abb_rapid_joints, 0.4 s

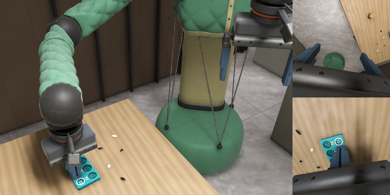R joints 70 35 -59 67 67 -100 -16, 981 -349 20, 0 0 -100, 67 -74 0, 3. L joints 98 22 -81 76 -86 104 -124, 898 26 281, 0 0 -100, 0 -100 0, 110. Torso joints 550. Camera 1439 -107 611, -79 -12 -60, -15 99 0
T_ROB_R: MoveAbsJ [70.3,35.4,-59.3,67.5,67.2,-100.0,-16.4], vmax, fine, tool0;
T_ROB_R: g_MoveTo 2.6;
T_ROB_L: MoveAbsJ [98.1,21.6,-80.5,76.3,-86.1,103.5,-124.3], vmax, fine, tool0;
T_ROB_L: g_MoveTo 110.0;
Set_torso [549.9];

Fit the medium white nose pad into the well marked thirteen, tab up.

T_ROB_R: MoveAbsJ [70.3,35.4,-59.3,67.4,67.2,-100.1,-16.5], vmax, fine, tool0;
T_ROB_R: g_MoveTo 13.6;
